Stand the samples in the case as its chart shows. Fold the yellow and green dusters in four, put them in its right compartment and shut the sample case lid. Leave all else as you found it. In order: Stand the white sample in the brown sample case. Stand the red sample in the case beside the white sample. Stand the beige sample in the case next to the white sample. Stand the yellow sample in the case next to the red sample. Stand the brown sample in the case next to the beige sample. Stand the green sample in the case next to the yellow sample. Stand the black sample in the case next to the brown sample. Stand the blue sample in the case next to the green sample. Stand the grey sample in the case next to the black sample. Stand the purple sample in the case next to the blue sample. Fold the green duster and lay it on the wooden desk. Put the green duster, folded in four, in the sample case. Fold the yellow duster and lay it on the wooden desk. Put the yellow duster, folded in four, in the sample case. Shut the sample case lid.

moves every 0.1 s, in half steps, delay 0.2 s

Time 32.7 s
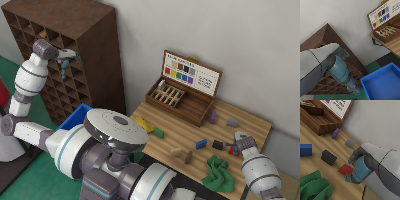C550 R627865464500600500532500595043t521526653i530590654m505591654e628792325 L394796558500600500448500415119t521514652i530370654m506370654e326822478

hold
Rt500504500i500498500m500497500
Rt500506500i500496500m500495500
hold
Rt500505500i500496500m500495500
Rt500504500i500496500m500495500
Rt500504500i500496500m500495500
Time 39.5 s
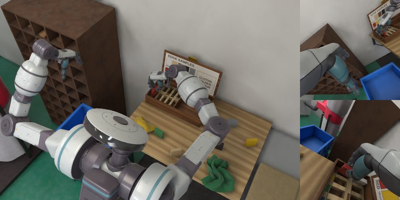C550 R515856572492599506416490554012t522542653i530575654m506574655e588806455 L394796558500600500448500415119t521514652i530370654m506370654e326822478

R500506500501492502500
R500508500501492502500
R501506502501492502500
R500504500501494502500
R500502500t500514496m500493497
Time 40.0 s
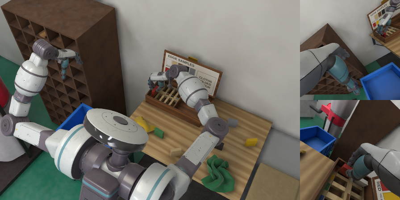C550 R515857572490599506413488548012t522542653i530575654m506574655e587808455 L394796558500600500448500415119t521514652i530370654m506370654e326822478

R502504499
R500504500
R500506500
R500506500
R500508500
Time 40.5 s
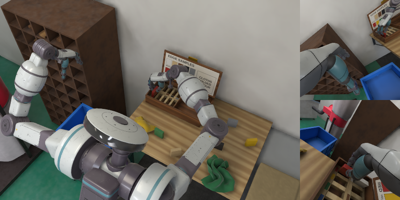C550 R515858572489599507412487547012t521541653i530575654m505574654e587810455 L394796558500600500448500415119t521514652i530370654m506370654e326822478

R500510500
R500510500
R500508500
hold
R500502500
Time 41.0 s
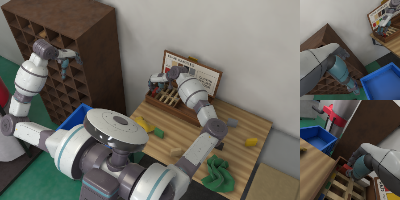C550 R515860572489599507412487547012t521541653i530575654m505574654e586811455 L394796558500600500448500415119t521514652i530370654m506370654e326822478

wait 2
Rt500507498i500495499m500497499
Rt500501500i500499500m500499500
Rt500499500i500501500m500501500
hold
Rt500500499i500501500m500501500
Rt500499500i500501500m500501500
Rt500498500i500503500m500503500
Rt500497500
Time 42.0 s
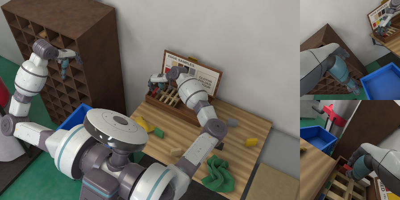C550 R515861572489599507412487547016t521539653i530577655m505576655e586811455 L394796558500600500448500415119t521514652i530370654m506370654e326822478

Rt500498500i500501500m500503500
hold
hold
Rm501501500
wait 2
R500494500502498499500e493512501 L500494500
R501476502e473538496 L499478498e509492508
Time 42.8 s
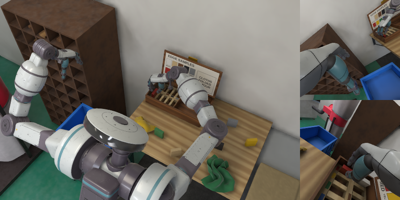C550 R515860572489599507412487547022t521537653i530579655m506579654e586811455 L394796558500600500448500415119t521514652i530370654m506370654e326822478

R501454502502500499500e454548495 L499458498502500499500e515482511
R501442502e444534495 L499444498e516468513
R500444500e441518498 L502444499e511458509
R499454498e439510496 L500452500e508460506
R499476498e439506496 L501470502e508470501
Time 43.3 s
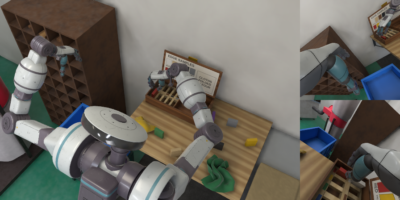C550 R515850572489599508412487546022t521536653i530579655m506579654e576819454 L394787558501600501448501415119t521514652i530370654m506370654e329816480

R499502498497500500500e448518497 L503492503498500501500e508488501
R499514498e466522500
L501508502
hold
hold
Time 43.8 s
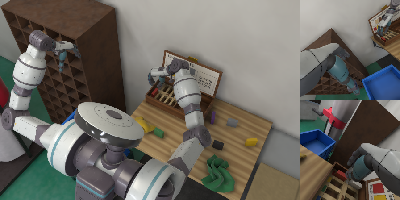C550 R515848572489599506412487546022t521536653i530579655m506579654e566823453 L394783558500600500448500415119t521514652i530370654m506370654e330813480

L499498498
R501498492500502500500t500497500i500504500m500503500
R506500479500506500500t500493500i500507500m500507500
R511500460499510498500t500490500i500510500m500510500
R515500437499514498500i500508500
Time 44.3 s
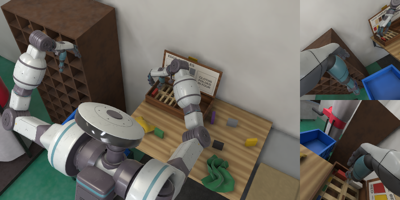C550 R515847571489599507413487547025t521535653i530581655m506581654e568824452 L394782558500600500448500415119t521514652i530370654m506370654e330813480

R521498420499518498500
R527500404497522500500
R526500397496524498500
R526502394494524500500
R526500394494524500500
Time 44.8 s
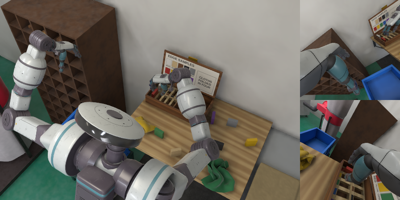C550 R520847555492599507419489558043t521527653i530590655m506590655e578832438 L394782558500600500448500415119t521514652i530370654m506370654e330813480

R528500396494524500500
R528500396496524498500
R528502396496524498500
R526502394494524500500
R526500394494524500500
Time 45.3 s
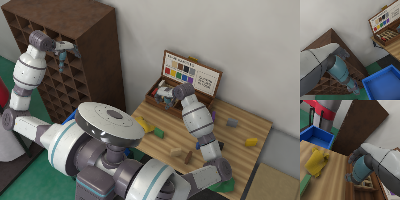C550 R526847529495600506434492575043t521526653i530590655m506590655e591841415 L394782558500600500448500415119t521514652i530370654m506370654e330813480

R528500396496524498500
R528502396496524498500
R528502396494524500500
R528500396493526498500
R528504396495526497500
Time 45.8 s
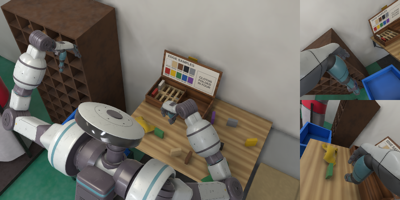C550 R533847502497600505451494587043t521526653i530590655m506590655e601845391 L394782558500600500448500415119t521514652i530370654m506370654e330813480

R527508399495524497500
R526516403496524498500
R523522413496522498500
R520526428496518498500
R516524447496514498500
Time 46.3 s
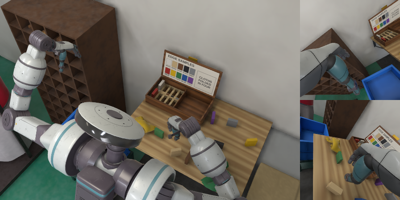C550 R541849474500600502474498596043t521526653i530590655m506590655e607844360 L394782558500600500448500415119t521514652i530370654m506370654e330813480

R509518467
R504510486497504500500
hold
hold
R500500500
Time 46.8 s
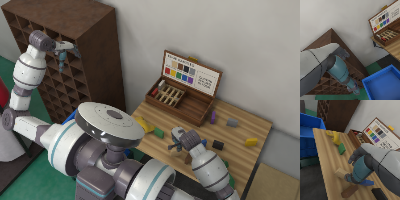C550 R543854464500600500482500598043t521526653i530590655m506590655e608843350 L394782558500600500448500415119t521514652i530370654m506370654e330813480

hold
R499506498
R497516497
R496528495
R496534495
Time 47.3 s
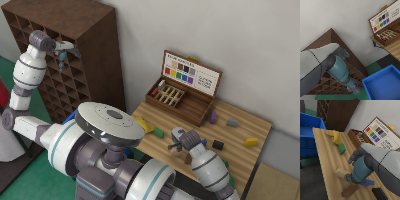C550 R543855464500600500482500598043t521526653i530590655m506590655e607843350 L394782558500600500448500415119t521514652i530370654m506370654e330813480

R496540495
R497540497
R499534498
R500526500
R500514500
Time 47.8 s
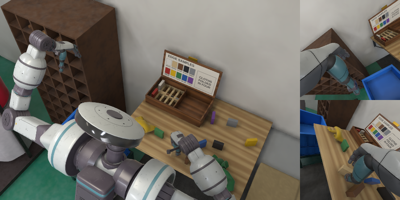C550 R542863463500600500482500598043t521526653i530590655m506590655e605845346 L394782558500600500448500415119t521514652i530370654m506370654e330813480

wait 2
R500500500t500503500i500499500m500499500
Rt500506500i500495500m500495500
hold
Rt500505500i500495500m500495500
Rt500504500i500495500m500495500
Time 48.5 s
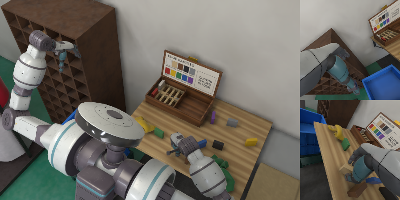C550 R542866463500600500482500598037t521530653i530587655m506587655e604846344 L394782558500600500448500415119t521514652i530370654m506370654e330813480

Rt500503500i500495500m500495500
Rt500503500i500495500m500495500
Rt500504500i500495500m500495500
Rt500504500i500495500m500495500
Rt500504500i500495500m500495500
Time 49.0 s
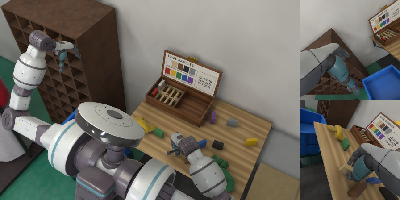C550 R542866463500600500482500598025t521535653i530580655m506580655e604846344 L394782558500600500448500415119t521514652i530370654m506370654e330813480

Rt500504500i500495500m500495500
Rt500504500i500495500m500495500
Rt500502499i500498499m500499499
Rt501509497i500495498m500498498
Rt501515495i500492496m500497497
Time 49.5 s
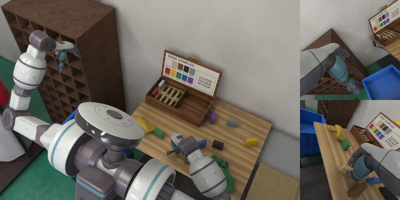C550 R542866463500600500482500598015t521539654i530574655m506574655e604846344 L394782558500600500448500415119t521514652i530370654m506370654e330813480

Rt501517495i500490497m500495498
hold
hold
R500484500m500494498
R500466500
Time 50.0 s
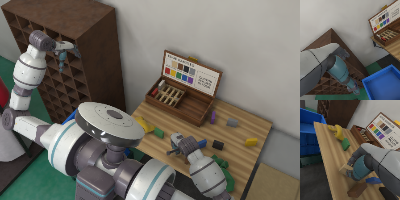C550 R542866463500600500482500598013t521541653i530574655m506574654e604846344 L394782558500600500448500415119t521514652i530370654m506370654e330813480

R500442506
R499430514500496500500
R497418531500488500500
R496416545500482500500
R496430566500478500500
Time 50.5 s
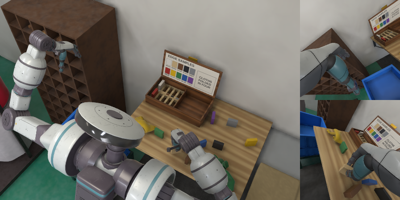C550 R542856464500600500481500598013t521541653i530574655m506574654e607844350 L394782558500600500448500415119t521514652i530370654m506370654e330812480

R495450585501478502500
R494474599501478502500
R492490603503480500500
R492498603503480500500
R492498603503482500500
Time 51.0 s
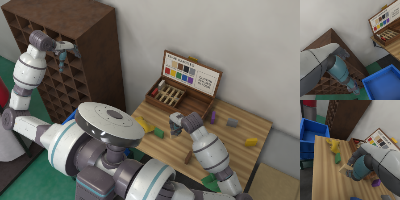C550 R541841484500600501462499593013t521541653i530574655m506574654e607841380 L394782558500600500448500415119t521514652i530370654m506370654e330812480

R494498605503482500500
R492500603503480500500
R494498605504480499500
R494498605504480499500
R494498605503482500500
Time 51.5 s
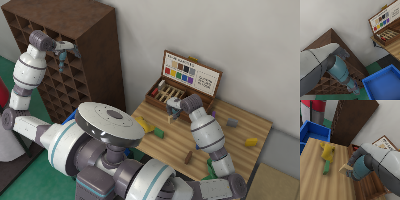C550 R539841507500600501448499586013t521541653i530574655m506574654e603839398 L394782558500600500448500415119t521514652i530370654m506370654e330812480

R494500605503482500500
R492500603503482500500
R494500605504480499500
R494498605504480499500
R494500605504482499500
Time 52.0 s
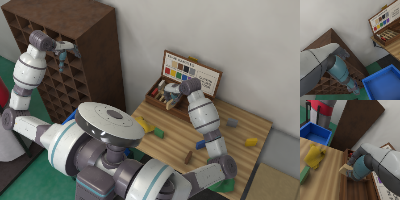C550 R537840534499600502434498575013t521541653i530574655m506574654e594833420 L394782558500600500448500415119t521514652i530370654m506370654e330812480

R492500603503482500500
R495502603502482499500
R495502603503480497500
R495508603504482499500
R494522599504488499500
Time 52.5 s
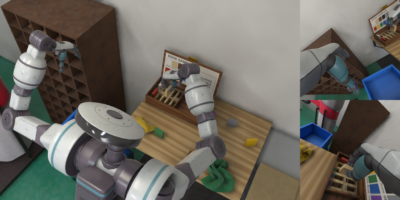C550 R535840563499600503421497561013t521541653i530574655m506574654e579820446 L394782558500600500448500415119t521514652i530370654m506370654e330812480

R493540592
R495558569503498497500e443466548
R497566547e466474528
R504560523e492486509
R504548507e504496499
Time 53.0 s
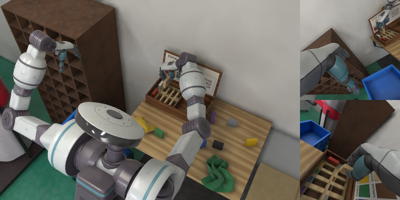C550 R533848584498600504416496554013t521541653i530574655m506574654e563808461 L394782558500600500448500415119t521514652i530370654m506370654e330812480

R503528500e509502495
hold
hold
hold
hold
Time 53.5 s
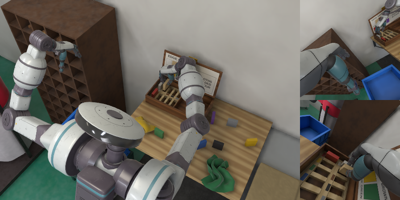C550 R534856586499600505416496555013t521541653i530574655m506574654e563808461 L394782558500600500448500415119t521514652i530370654m506370654e330813480

R502502499
R503504500
R501506502500500503500t502514496i499489496
R500508503501500504500
R500510503501500504500
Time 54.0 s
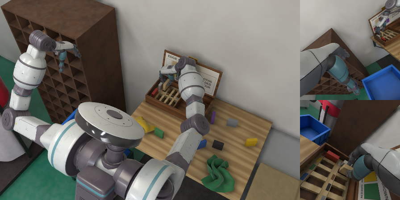C550 R534857586498600505416496555013t521540653i530574655m506574654e563808461 L394782558500600500448500415119t521514652i530370654m506370654e330813480

R501508502
R500504500500498503500e506492500
R500502500e507488499
R502504499500500500500e507492499
R500506500
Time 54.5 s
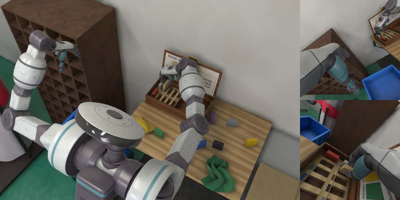C550 R534859587496600506416493554013t521540653i529573654m506574654e563808462 L394782558500600500448500415119t521514652i530370654m506370654e330813480

R500510500
R500512500
R500510500
R500510500
R500506500
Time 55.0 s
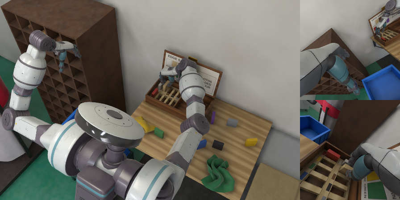C550 R534861587496600505416493554013t521540653i529573654m506574654e563808462 L394782558500600500448500415119t521514652i530370654m506370654e330813480

R500506500
hold
hold
hold
Rt501511497i500493497m501496498
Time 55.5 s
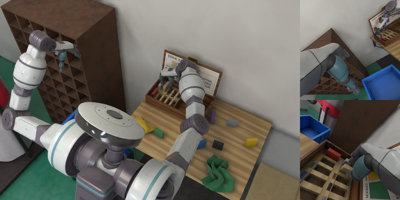C550 R534862587496600506416493554013t521540653i529573654m506574654e563808462 L394782558500600500448500415119t521514652i530370654m506370654e330813480

Rt500504499i500497499m500499499
Rt500499500i500501500m500501500
hold
Rt500499500i500501500m500501500
Ri500501500m500501500
Rt500498500i500502500m500503500
Rt500498500i500502500m500502500
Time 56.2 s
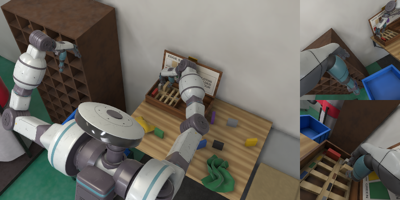C550 R534862587496600506416493554017t521538653i530575655m506576655e563808462 L394782558500600500448500415119t521514652i530370654m506370654e330813480

Ri500503500m500503500
Rt501500500
hold
Rt500501500
hold
